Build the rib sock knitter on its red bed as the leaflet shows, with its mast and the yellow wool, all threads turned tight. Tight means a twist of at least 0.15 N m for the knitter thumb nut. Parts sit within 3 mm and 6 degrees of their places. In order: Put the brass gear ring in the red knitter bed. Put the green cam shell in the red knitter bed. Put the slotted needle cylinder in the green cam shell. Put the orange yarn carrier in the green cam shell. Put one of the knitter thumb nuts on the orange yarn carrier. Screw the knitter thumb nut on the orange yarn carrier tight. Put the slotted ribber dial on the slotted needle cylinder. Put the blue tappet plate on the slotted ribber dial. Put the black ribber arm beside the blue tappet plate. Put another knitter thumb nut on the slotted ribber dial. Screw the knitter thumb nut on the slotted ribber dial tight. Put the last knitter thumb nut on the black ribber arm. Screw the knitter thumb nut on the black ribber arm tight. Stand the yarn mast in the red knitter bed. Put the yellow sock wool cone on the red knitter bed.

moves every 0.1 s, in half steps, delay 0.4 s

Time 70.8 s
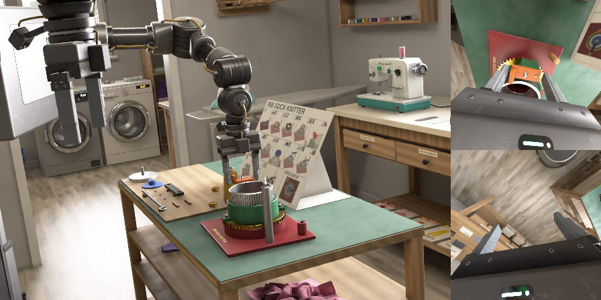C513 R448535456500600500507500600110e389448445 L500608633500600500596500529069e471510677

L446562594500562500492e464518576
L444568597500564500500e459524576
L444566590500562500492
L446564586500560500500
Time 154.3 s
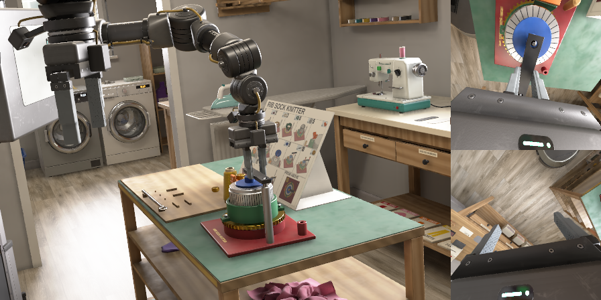C513 R448535455500600500507500600110e389448445 L510598600500600500595500531023e475503645

L500504500
L500510500500500500513
hold
L499504502
hold
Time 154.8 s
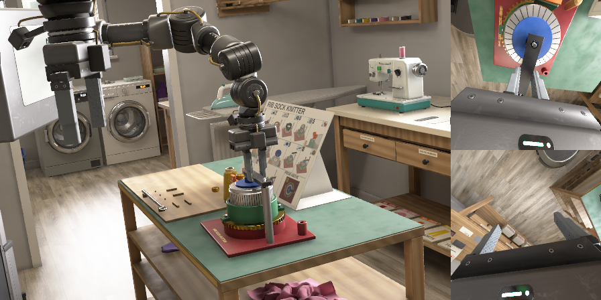C513 R448535455500600500507500600110e389448445 L510599600500600500595500531023e475504644

L500496500
L499472502
L498446511500498500500
L497442545500492500500e499454548
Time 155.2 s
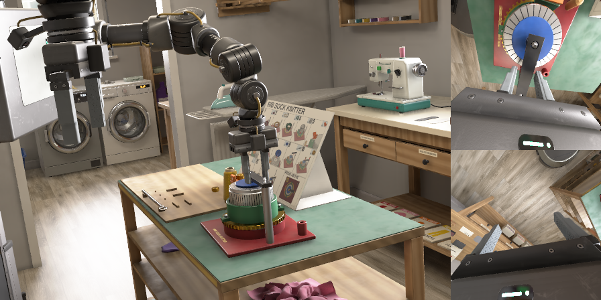C513 R448535455500600500507500600110e389448445 L509600600500600500595500531036e475505644

L493456582500486500500e496460584
L490482613500480500500e492480607
L491502620500478500500e486498608
L492518623500478500500e481508605
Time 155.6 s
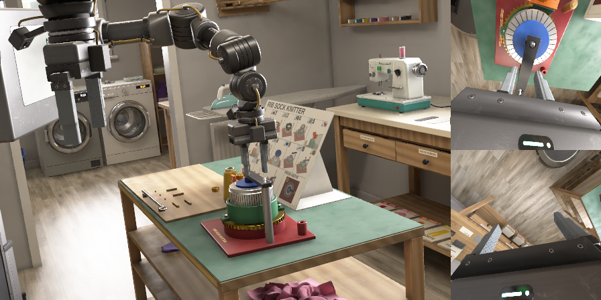C513 R448535455500600500507500600110e389448445 L509594602500600500595500532036e475502646

L490526622501478503500e477512596
L490528618502478501500
L488530617500478500500
L490530618500478500500
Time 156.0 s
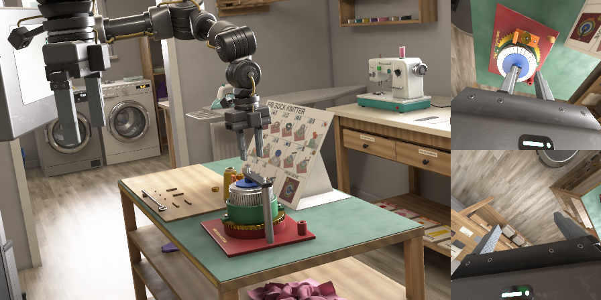C513 R448535456500600500507500600110e389448445 L508591624501600500590499545036e473497665

L491528620500478500500
L491528620500478500500
L491530620500478500500e462510568
L492528619500478500500
